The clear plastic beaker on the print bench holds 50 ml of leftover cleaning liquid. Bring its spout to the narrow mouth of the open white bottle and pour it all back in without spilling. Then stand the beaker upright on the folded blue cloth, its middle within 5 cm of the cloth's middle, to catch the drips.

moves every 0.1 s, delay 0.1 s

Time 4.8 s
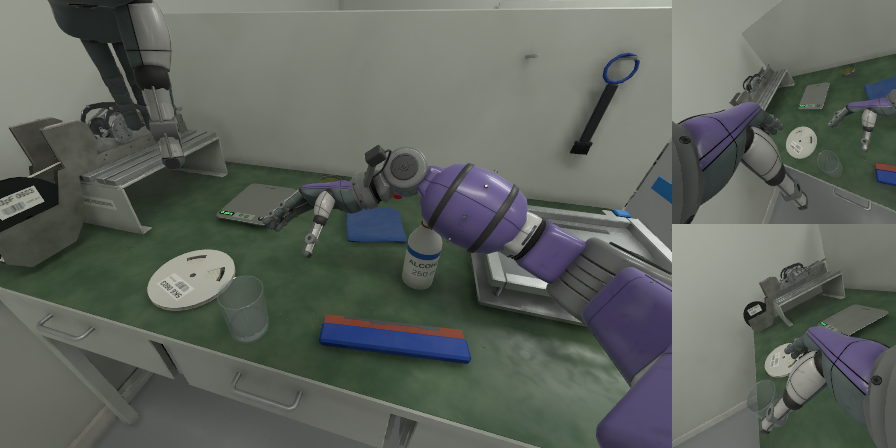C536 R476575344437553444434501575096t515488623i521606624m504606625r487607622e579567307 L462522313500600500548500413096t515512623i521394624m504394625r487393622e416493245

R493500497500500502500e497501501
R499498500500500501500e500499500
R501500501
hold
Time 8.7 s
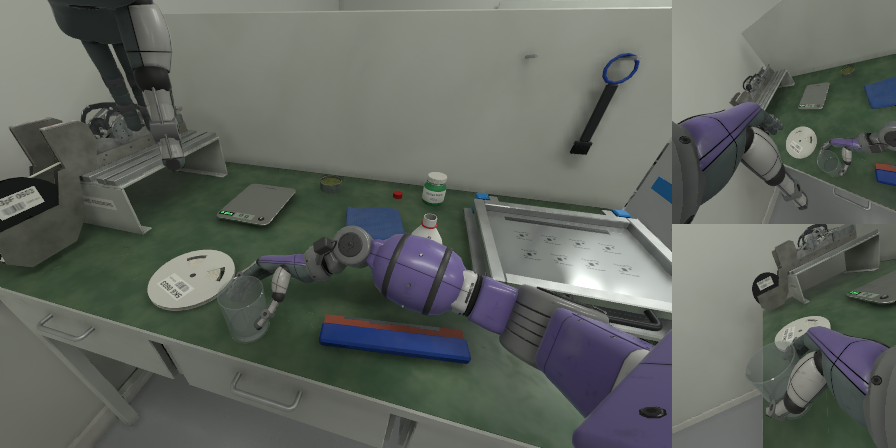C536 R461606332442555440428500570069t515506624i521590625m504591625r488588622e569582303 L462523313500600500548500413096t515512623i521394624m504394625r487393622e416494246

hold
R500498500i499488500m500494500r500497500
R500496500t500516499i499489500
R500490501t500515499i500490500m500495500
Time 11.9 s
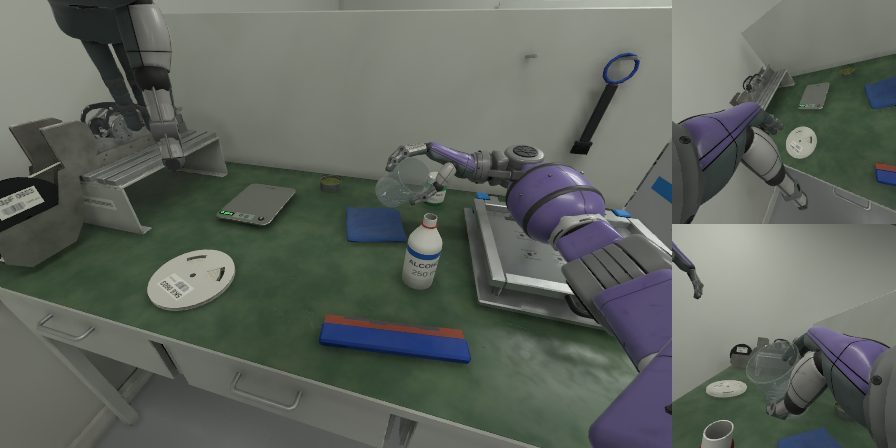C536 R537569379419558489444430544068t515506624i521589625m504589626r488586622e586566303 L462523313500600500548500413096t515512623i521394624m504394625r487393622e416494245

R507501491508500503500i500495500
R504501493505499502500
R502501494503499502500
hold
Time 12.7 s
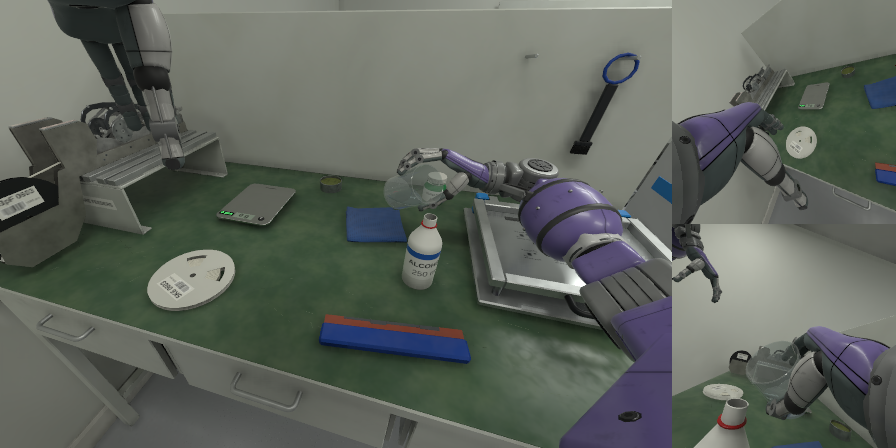C536 R540569375416555495447423535068t515506624i521589625m504589625r488586622e589569300 L462523313500600500548500413096t515512623i521394624m504394625r487393622e416494246

R500500500501500500500
hold
hold
hold
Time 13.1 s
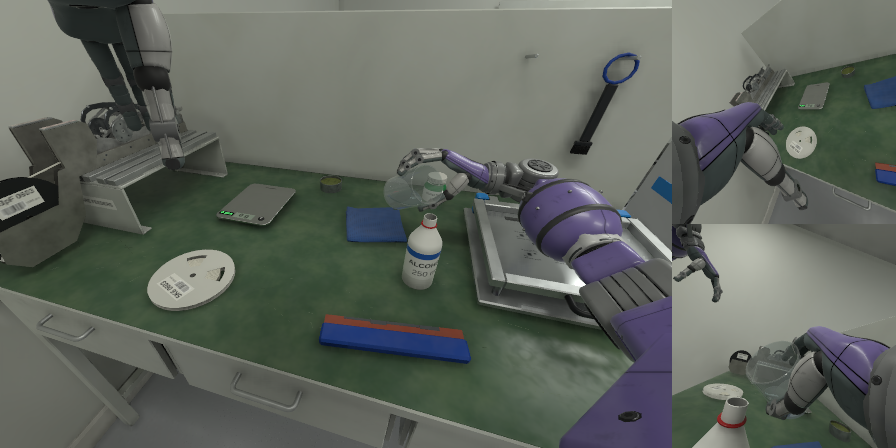C536 R540569375416555496447422535068t515506624i521589625m504589625r488586622e589569300 L462523313500600500548500413096t515512623i521394624m504394625r487393622e416494246

hold
R500499499501500501500
R500499498503500502500
R500500497506500503500
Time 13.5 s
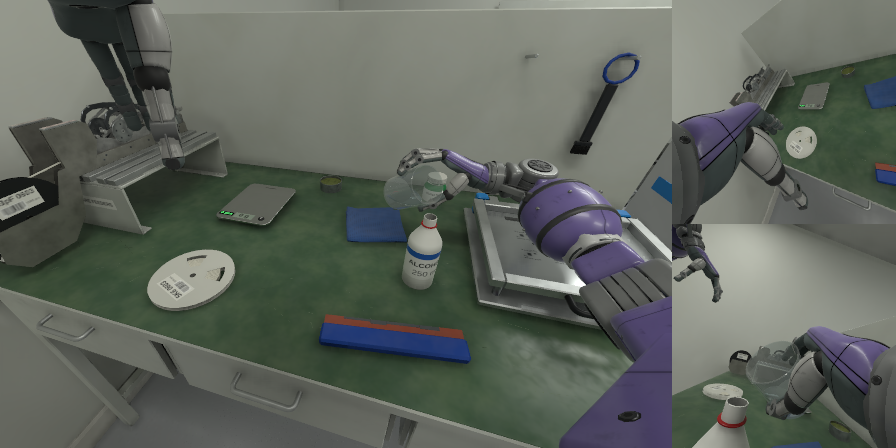C536 R540569375416554496448421534068t515506624i521589625m504589625r488586622e589570299 L462523313500600500548500413096t515512623i521394624m504394625r487393622e416494245

R500502496509500504500
R500502496510500505500
R500503496510500506500
R500502496508500505500
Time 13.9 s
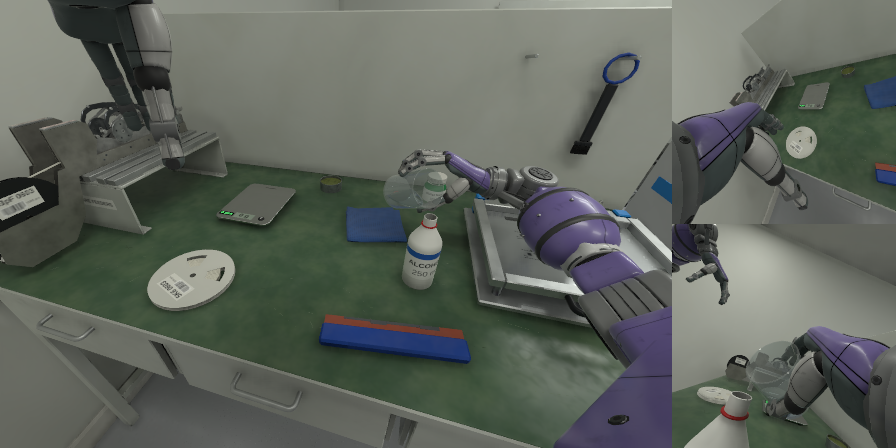C536 R540570374413549503453415524068t515506624i521589625m504589625r488586622e588573298 L462523313500600500548500413096t515512623i521394624m504394625r487393622e416494246

R500501497507500504500
R500499498506499503500
R500500498504499502500e494505501
R500500499502500501500
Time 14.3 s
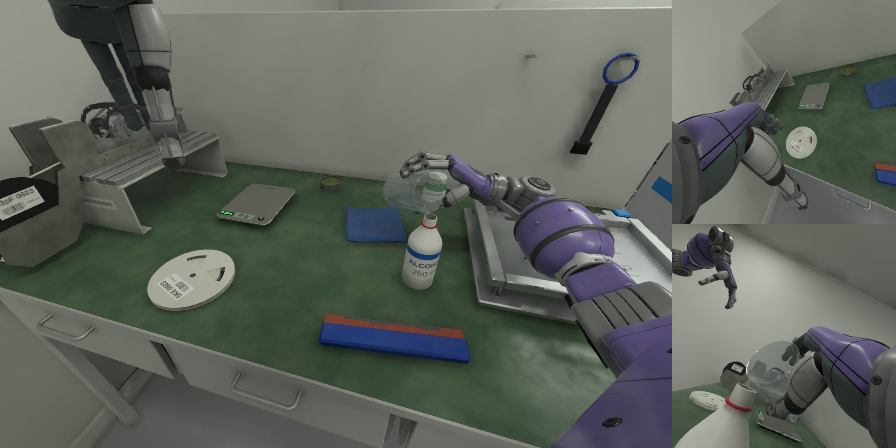C536 R540570373410543507458411515068t515506624i521589625m504589625r488586622e586576297 L462523313500600500548500413096t515512623i521394624m504394625r487393622e416494246

hold
R501499500
hold
hold
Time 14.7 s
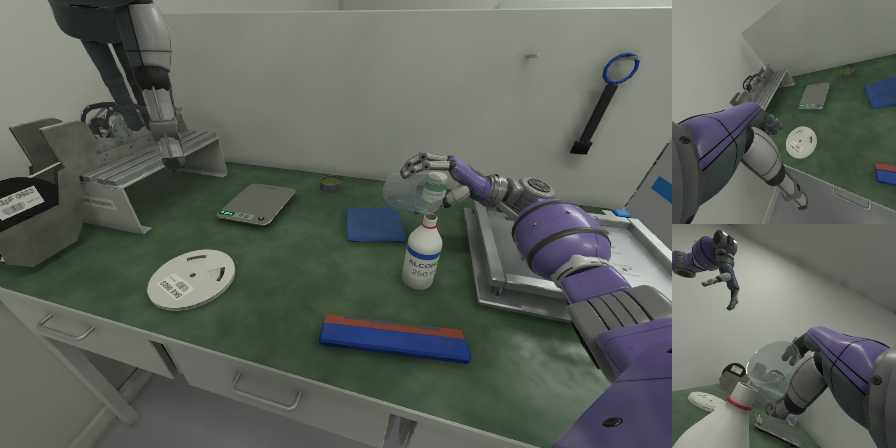C536 R540570373410543508458410514068t515506624i521589625m504589625r488586622e586576297 L462523313500600500548500413096t515512623i521394624m504394625r487393622e416494245

hold
hold
hold
hold
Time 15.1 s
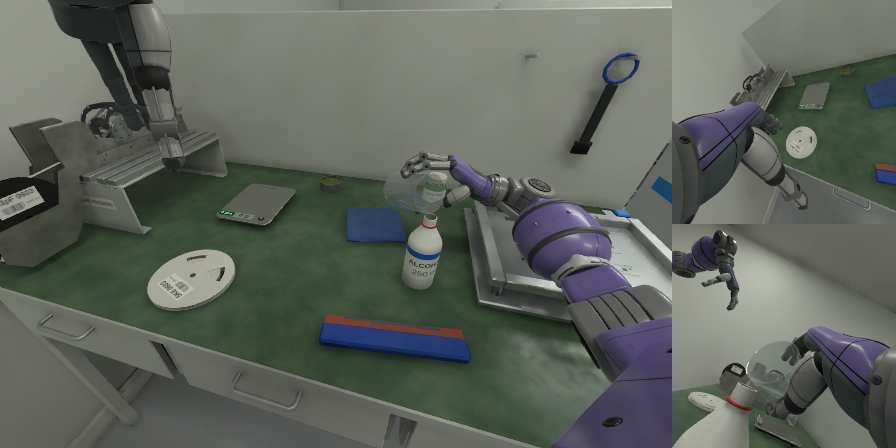C536 R540570373410543508458410514068t515506624i521589625m504589625r488586622e586576297 L462523313500600500548500413096t515512623i521394624m504394625r487393622e416494245

hold
Rt501508500m501498500r499499500
R500500500501500501500
R500500500502500501500
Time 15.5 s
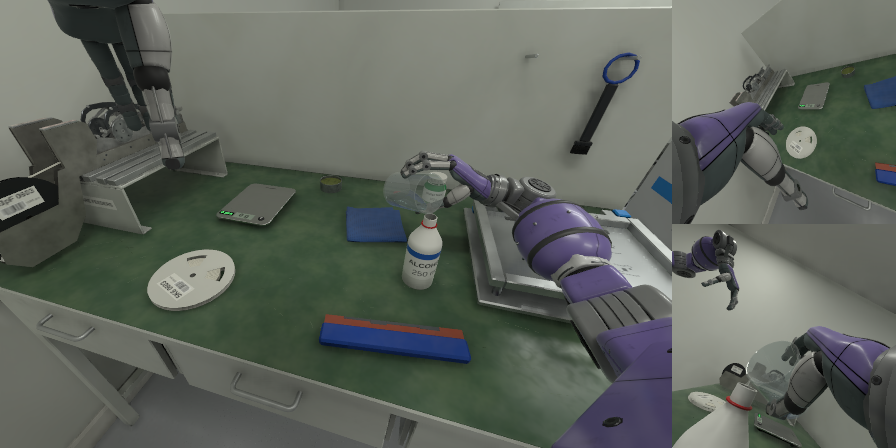C536 R540570373410543508459410514068t516505624i521589625m504589625r487586622e586576297 L462523313500600500548500413096t515512623i521394624m504394625r487393622e416494245

hold
R500499500
hold
hold
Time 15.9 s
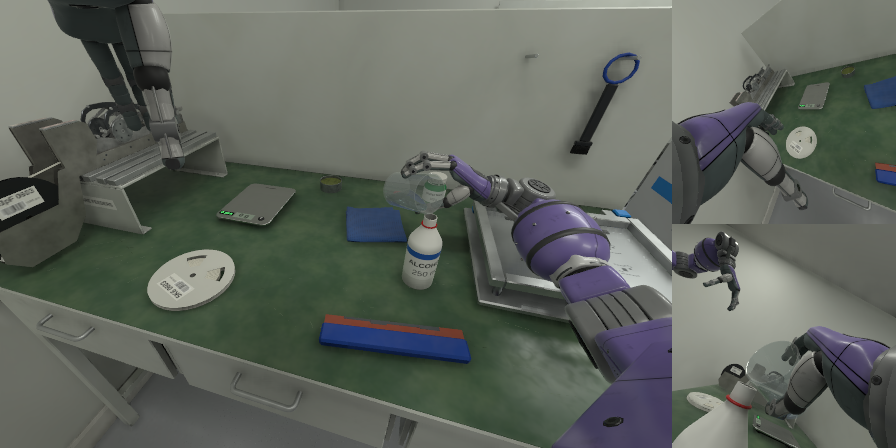C536 R540570373410542508459410512068t516505624i521589625m504589625r487586622e586576297 L462523313500600500548500413096t515512623i521394624m504394625r487393622e416494245

hold
hold
hold
hold
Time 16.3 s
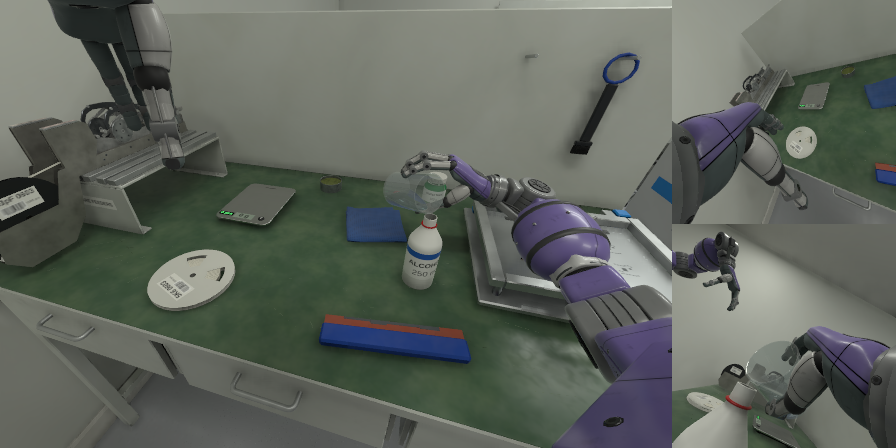C536 R540569373410542508459410512068t516505624i521589625m504589625r487586622e586576297 L462523313500600500548500413096t515512623i521394624m504394625r487393622e416494245

hold
hold
Rt499508500r501499500
hold
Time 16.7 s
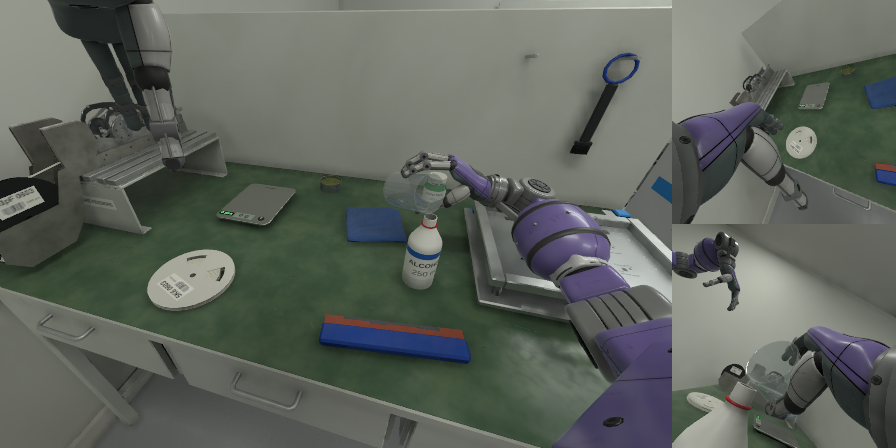C536 R540569373410542508459410512068t516505624i521589625m504589625r487586622e586576297 L462523313500600500548500413096t515512623i521394624m504394625r487393622e416494245

R500500499501500501500
R500500499502500501500
R500500499502500501500
hold
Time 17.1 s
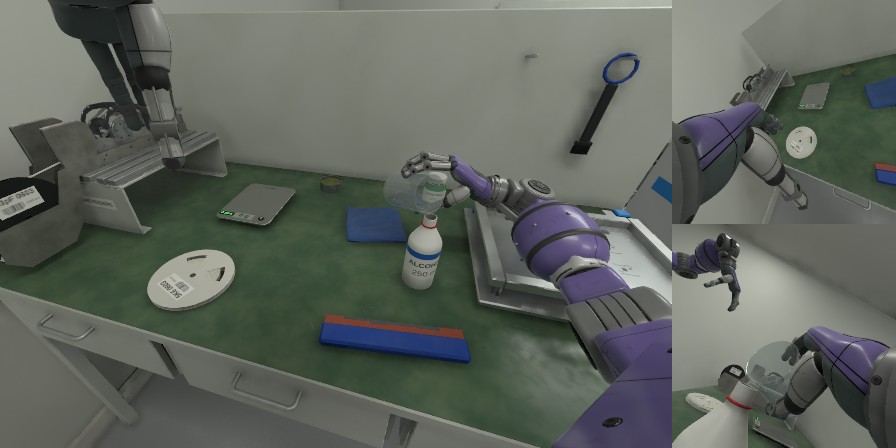C536 R540569372409541509460409511068t515505624i521588625m505589625r488586622e585577297 L462523313500600500548500413096t515512623i521394624m504394625r487393622e416494245

hold
hold
hold
hold
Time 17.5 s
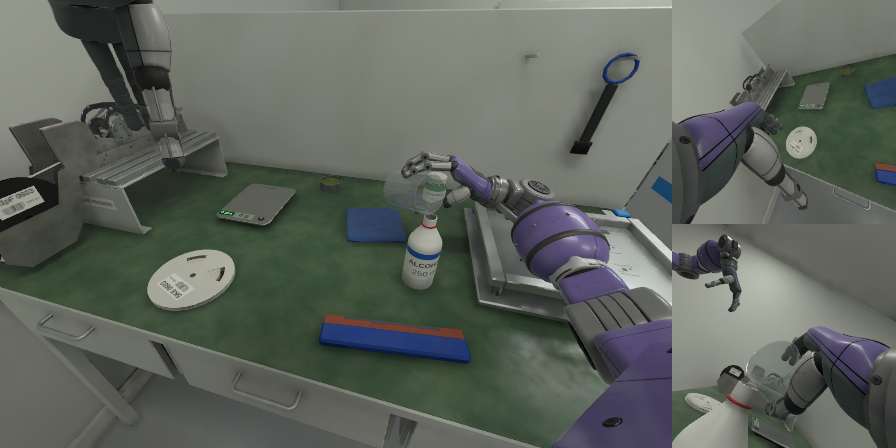C536 R540569372409541509460409510068t515505624i521588625m505589625r488586622e585577297 L462523313500600500548500413096t515512623i521394624m504394625r487393622e416494245

hold
hold
hold
hold
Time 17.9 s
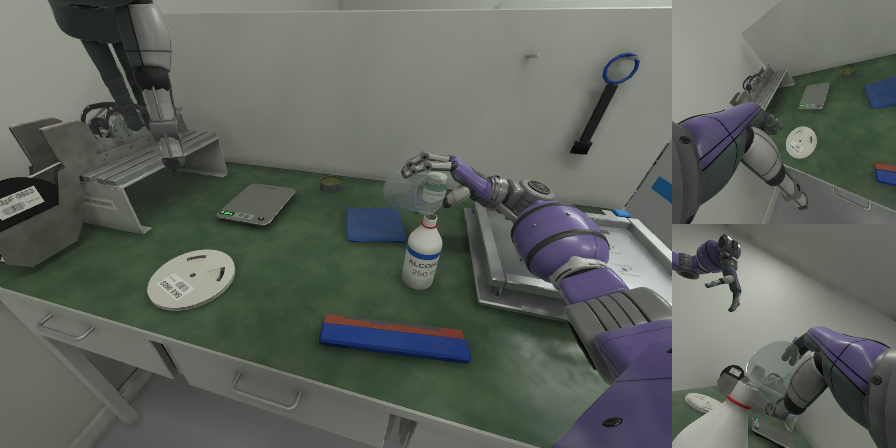C536 R540569372409541509460409510068t515505624i521588625m505589625r488586622e585577297 L462523313500600500548500413096t515512623i521394624m504394625r487393622e416494245

hold
hold
R500499500
R501499500501500501500
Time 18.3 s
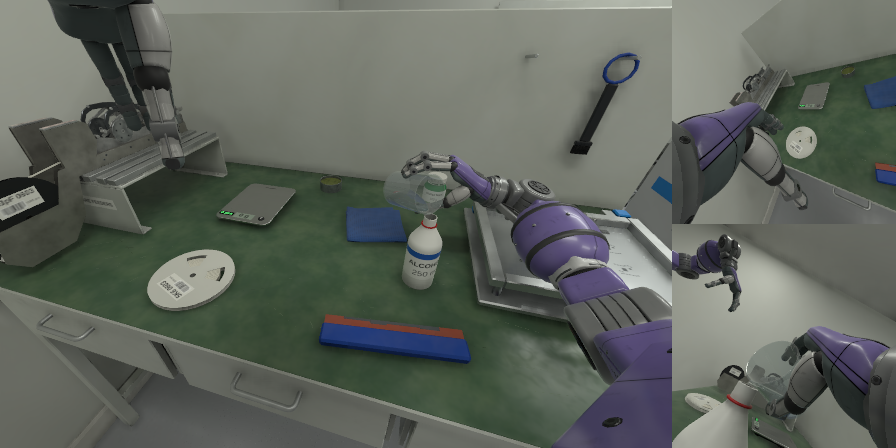C536 R540569372409541509460409510068t515505624i521588625m505589625r488586622e585577297 L462523313500600500548500413096t515512623i521394624m504394625r487393622e416494245

R501499500502500501500
hold
hold
hold
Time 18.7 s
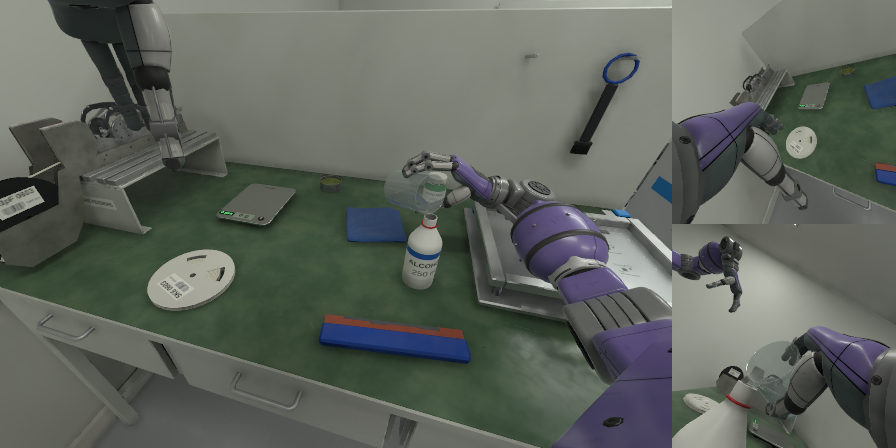C536 R540569372409540510461408509068t515505624i521588625m505589625r488586622e585577297 L462523313500600500548500413096t515512623i521394624m504394625r487393622e416494245

hold
hold
hold
hold
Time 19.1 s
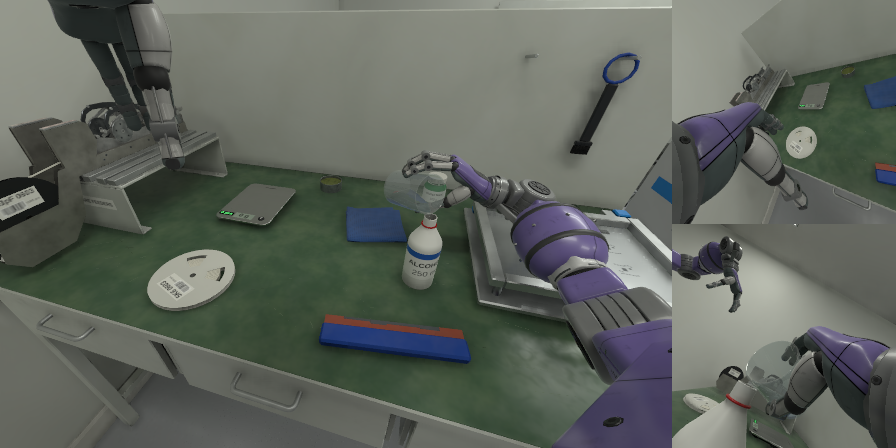C536 R540569372409540510461408509068t515505624i521588625m505589625r488586622e585577297 L462523313500600500548500413096t515512623i521394624m504394625r487393622e416494245

Rt501508501m499499501
hold
hold
Rt500513500i499494501m500497500
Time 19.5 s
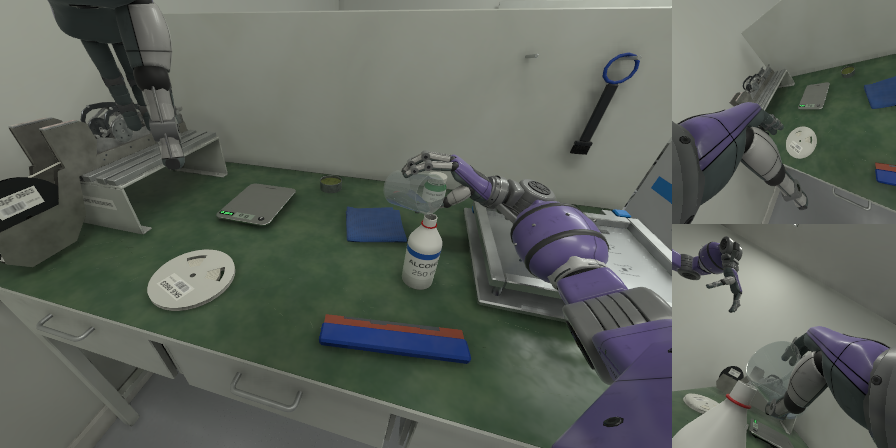C536 R540569372409540510461408509068t516505625i521588625m504589626r488586622e585577297 L462523313500600500548500413096t515512623i521394624m504394625r487393622e416494245

R500499500501500501500t500518499i499491500m500496499r500498500
R500499499t500519498i499489500m500495499
R500499499502500501500t500519499i500489500
Rt500518499
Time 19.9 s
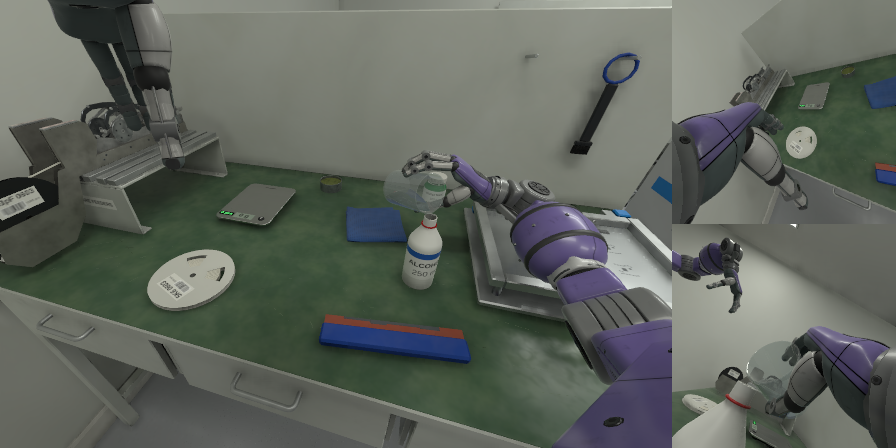C536 R540569372408539510462408508067t516506624i520589625m503589625r488586622e585577297 L462523313500600500548500413096t515512623i521394624m504394625r487393622e416494245

Rt500516499i500491500
Rt500514499i500492500
Rt500513500m501496500
hold
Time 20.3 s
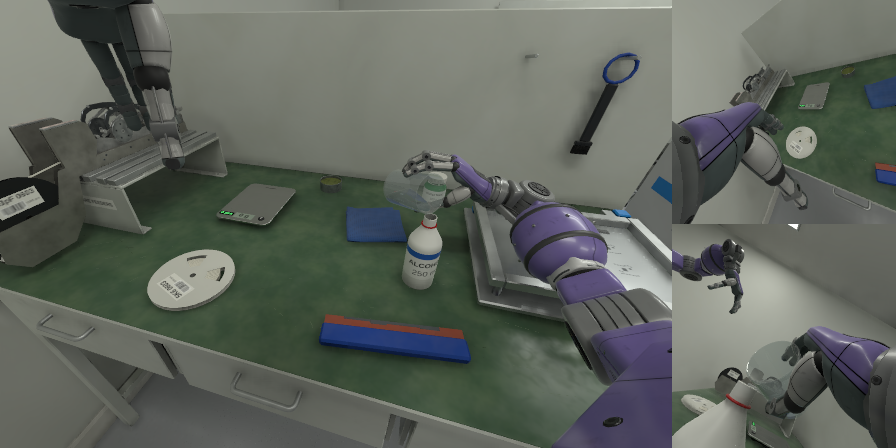C536 R540569372408538511462408507067t516506624i521588625m504589625r488586622e585577297 L462523313500600500548500413096t515512623i521394624m504394625r487393622e416494245

Rt500513500
hold
hold
Rt500514499
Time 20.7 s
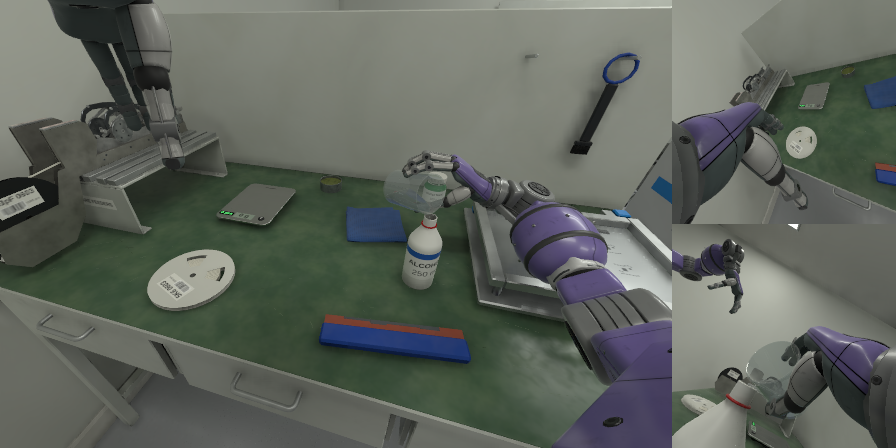C536 R540569372408538511462408507067t516506624i521588625m504588625r488585622e585577297 L462523313500600500548500413096t515512623i521394624m504394625r487393622e416494245

hold
hold
hold
R500500500501500501500t500512500i500493500
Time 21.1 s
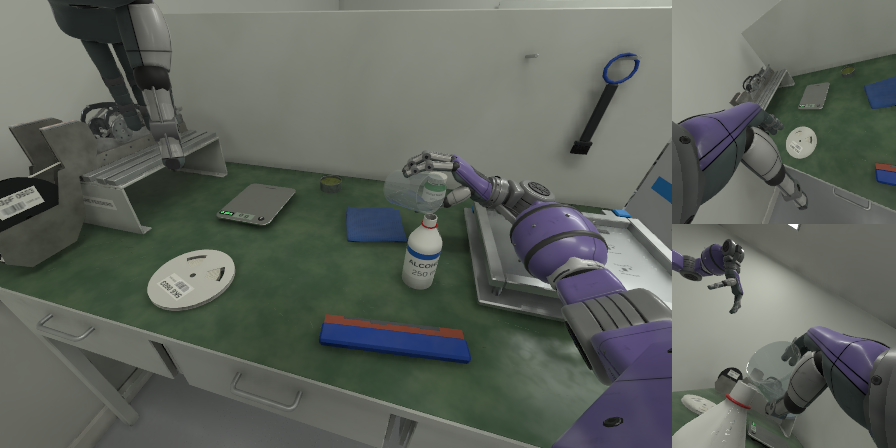C536 R540569372408538511462408507067t516506624i521588625m504588625r488585622e585577297 L462523313500600500548500413096t515512623i521394624m504394625r487393622e416494245

R500499499502500501500t500511500i500494500
Rm500497499
Rt500510500r500499500
Rm500498500
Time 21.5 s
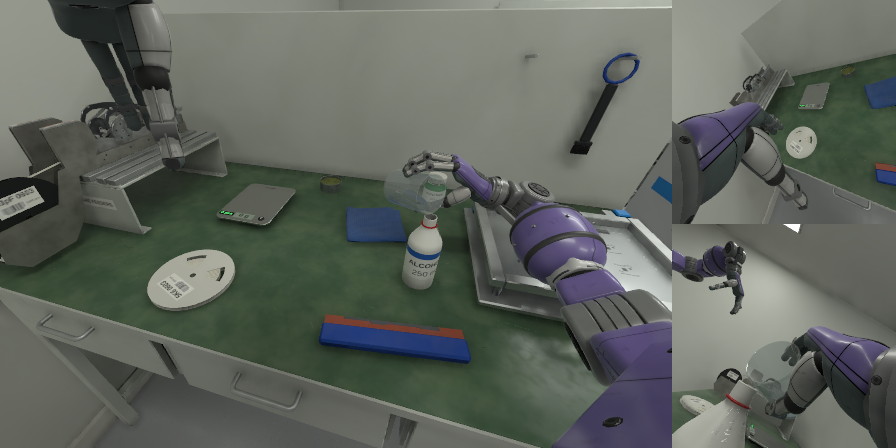C536 R540569372408537512463407505068t516505624i521588625m504588625r488585622e585578297 L462523313500600500548500413096t515512623i521394624m504394625r487393622e416494245

Ri499495500
hold
hold
hold
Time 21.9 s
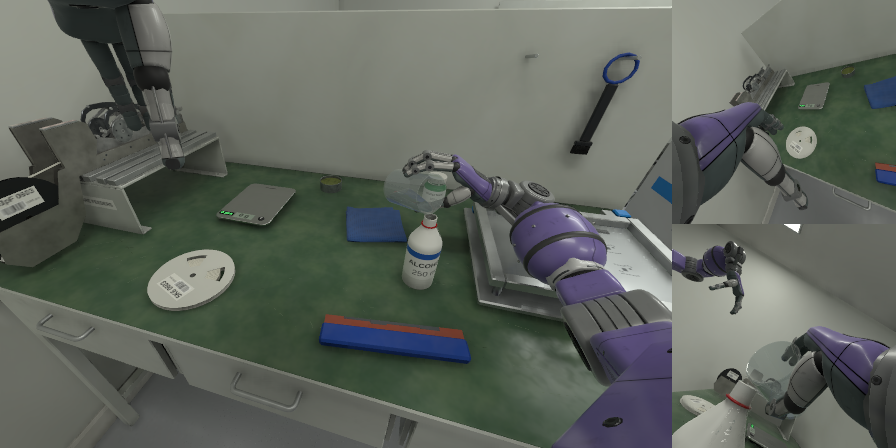C536 R540569372408537512463407505068t516505624i521588625m504589625r488585622e585578297 L462523313500600500548500413096t515512623i521394624m504394625r487393622e416494245

hold
hold
hold
hold
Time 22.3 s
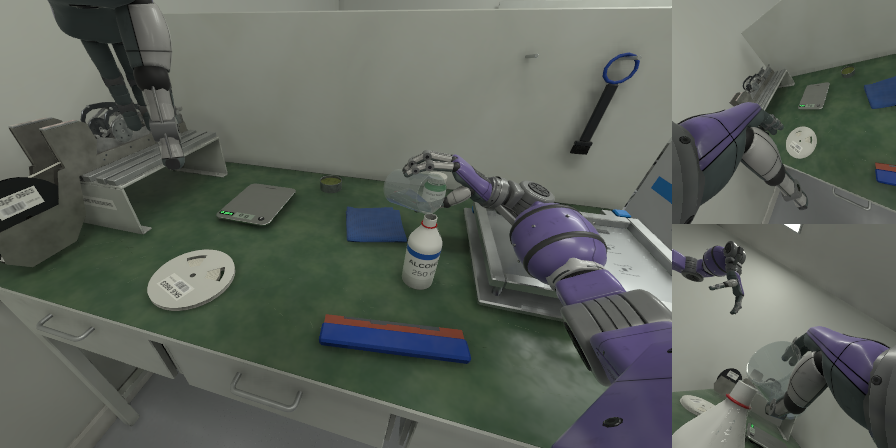C536 R540569372408537512463407505068t516505624i521588625m504589625r488585622e585578297 L462523313500600500548500413096t515512623i521394624m504394625r487393622e416494245

hold
hold
hold
hold
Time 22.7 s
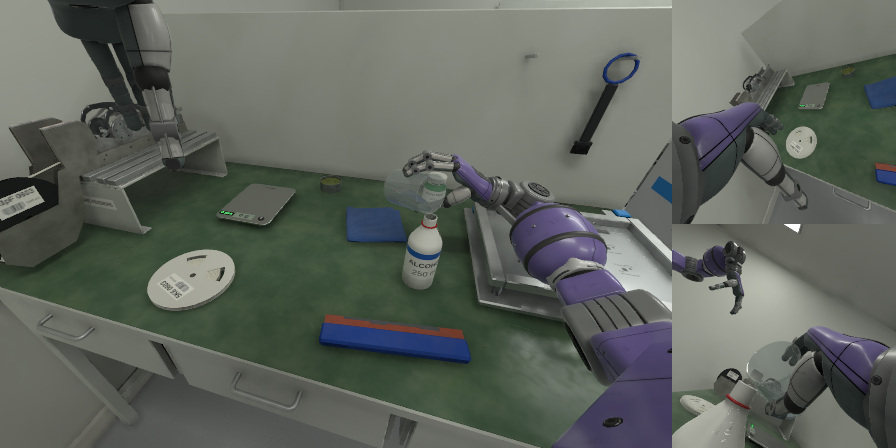C536 R540569372408537512463407505068t516505624i521588625m504589625r488585622e585578297 L462523313500600500548500413096t515512623i521394624m504394625r487393622e416494245

hold
hold
hold
hold
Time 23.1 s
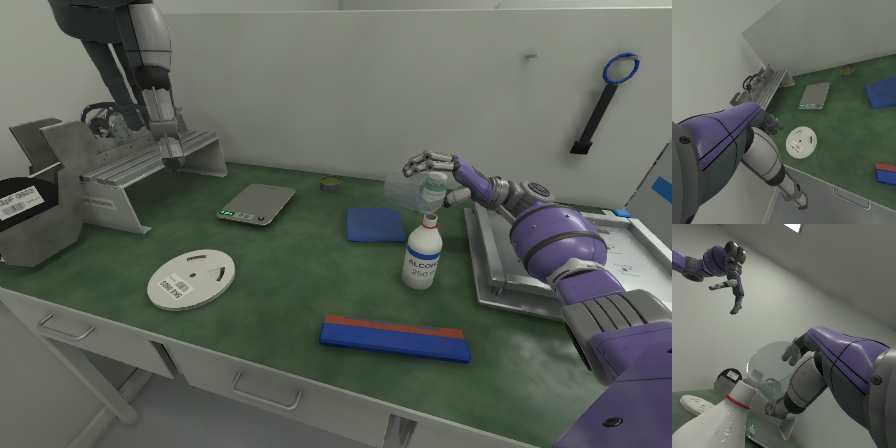C536 R540569372408537512463407505068t516505624i521588625m504589625r488585622e585578297 L462523313500600500548500413096t515512623i521394624m504394625r487393622e416494245

hold
hold
hold
hold
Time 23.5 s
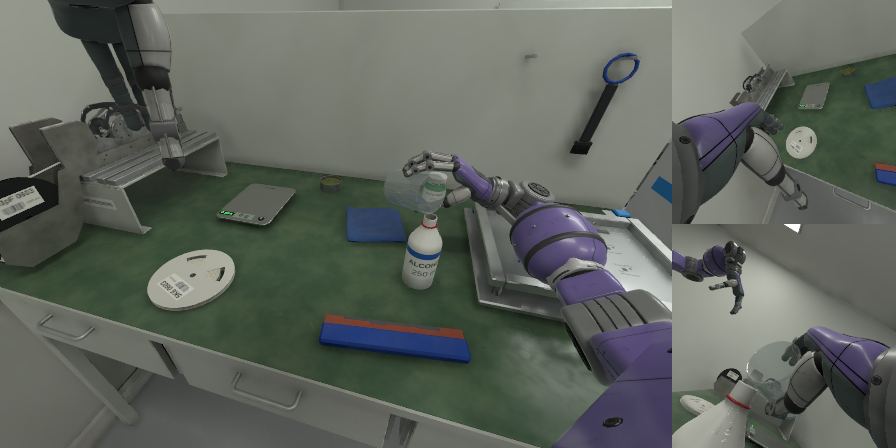C536 R540569372408537512463407505068t516505624i521588625m504589625r488585622e585578297 L462523313500600500548500413096t515512623i521394624m504394625r487393622e416494245

hold
hold
hold
hold
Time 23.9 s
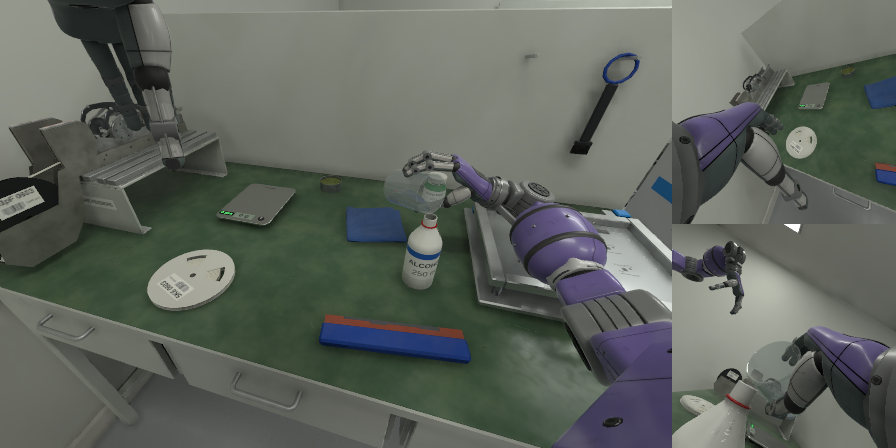C536 R540569372408537512463407505068t516505624i521588625m504589625r488585622e585578297 L462523313500600500548500413096t515512623i521394624m504394625r487393622e416494245

hold
hold
hold
hold
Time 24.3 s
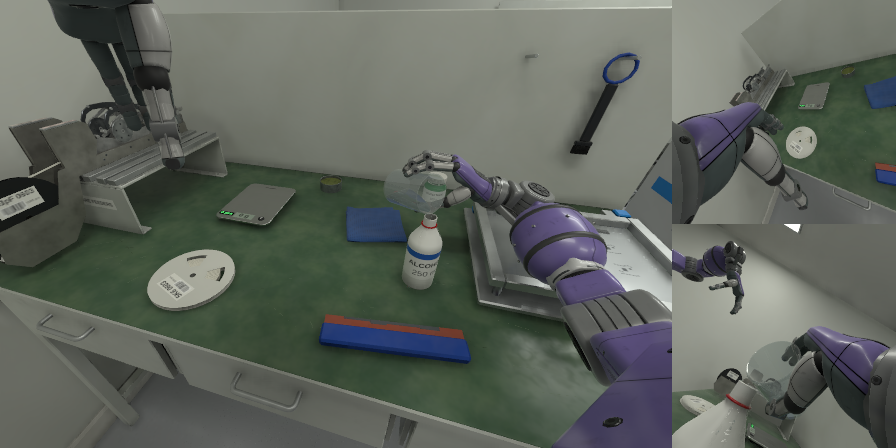C536 R540569372408537512463407505068t516505624i521588625m504589625r488585622e585578297 L462523313500600500548500413096t515512623i521394624m504394625r487393622e416494245

hold
hold
hold
hold
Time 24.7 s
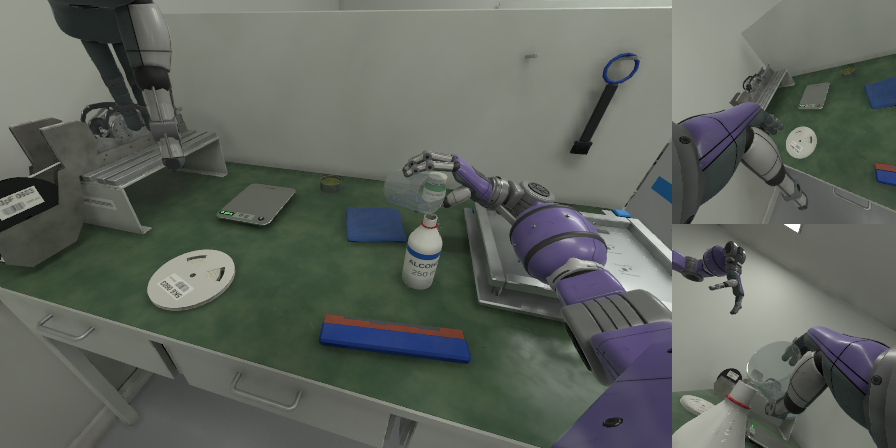C536 R540569372408537512463407505068t516505624i521588625m504589625r488585622e585578297 L462523313500600500548500413096t515512623i521394624m504394625r487393622e416494245

hold
hold
hold
hold
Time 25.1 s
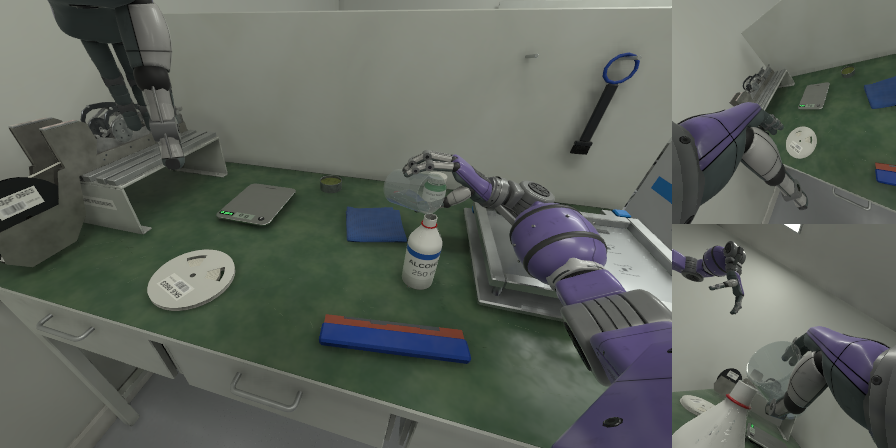C536 R540569372408537512463407505068t516505624i521588625m504589625r488585622e585578297 L462523313500600500548500413096t515512623i521394624m504394625r487393622e416494245

hold
hold
hold
Rt499511500i501494500
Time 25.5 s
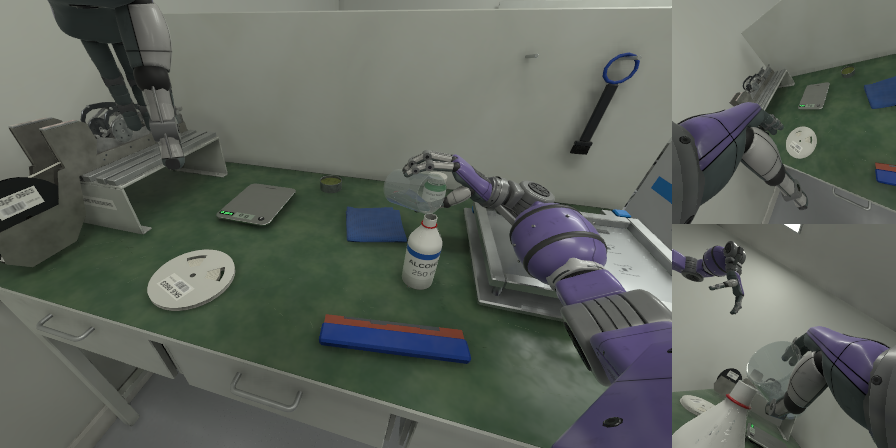C536 R540569372408537512463407505068t516505624i521588625m504589625r488585622e585578297 L462523313500600500548500413096t515512623i521394624m504394625r487393622e416494245

hold
hold
hold
hold
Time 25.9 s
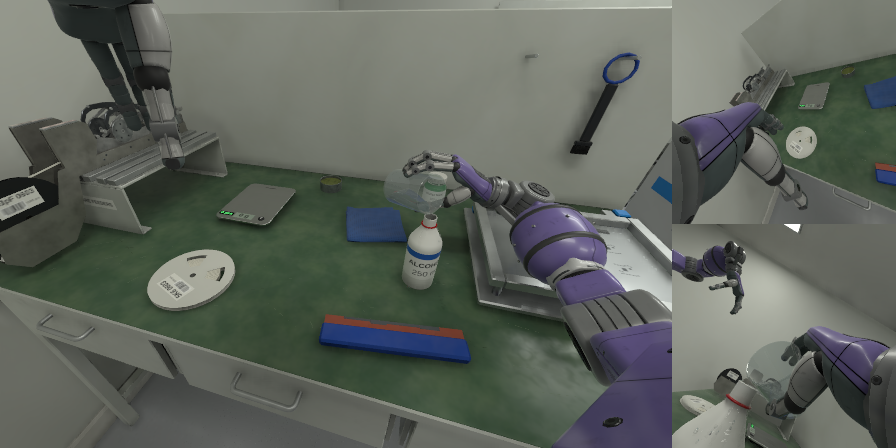C536 R540569372408537512463407505068t515505624i522588625m504589625r488585622e585578297 L462523313500600500548500413096t515512623i521394624m504394625r487393622e416494245

hold
hold
hold
Rt501510500i499495500
